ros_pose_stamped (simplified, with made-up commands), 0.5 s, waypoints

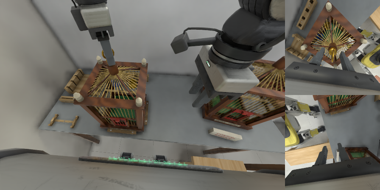R 269 -132 333, 0 -1 -100, 100 -2 0, 34. L 371 125 383, 1 0 -100, -91 -42 -1, 50. Base. Head 4 55. Camera 112 5 551, 57 4 -82, 7 -100 0
right_pose: {position: {x: 0.2688, y: -0.1320, z: 0.3331}, orientation: {x: 0.713, y: 0.701, z: -0.002, w: 0.002}}
right_gripper: {position: 0.0339}
left_pose: {position: {x: 0.3707, y: 0.1251, z: 0.3826}, orientation: {x: -0.842, y: 0.540, z: -0.002, w: 0.002}}
left_gripper: {position: 0.0497}
base: {forward: 0.0000, left: 0.0000, turn_left: 0.000}
head: {pan: 0.070, tilt: 0.958}

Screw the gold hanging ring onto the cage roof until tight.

right_pose: {position: {x: 0.2687, y: -0.1320, z: 0.3327}, orientation: {x: 0.713, y: 0.701, z: -0.003, w: 0.002}}
left_pose: {position: {x: 0.3705, y: 0.1252, z: 0.3824}, orientation: {x: -0.841, y: 0.541, z: -0.002, w: 0.002}}
left_gripper: {position: 0.0000}
base: {forward: 0.0001, left: 0.0000, turn_left: 0.000}
